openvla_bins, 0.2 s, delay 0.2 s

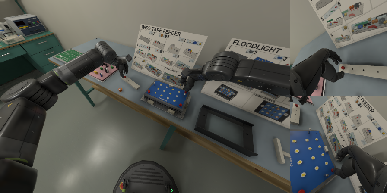R 217 -53 521, 1 61 79, -11 -78 61, 29, tips 14 25 124, 24 69 126, 6 68 125, -10 41 65, -22 40 57. L -140 -152 649, 1 63 78, -21 76 -62, 31, tips 15 -24 124, 24 -70 125, 6 -70 125, -10 -40 66, -21 -39 59. Base. Head 4 42. Camera 451, -1 -64 -77

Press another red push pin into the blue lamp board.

128 128 128 128 128 128 76 130 129 129 128 128 128 128 128 128 128 127 128 128 128 128 128 128 128 128 128 128 83 128 128 128 128 128 128 128 128 128 128 128 128 128 128 128 128 128 128 128 128
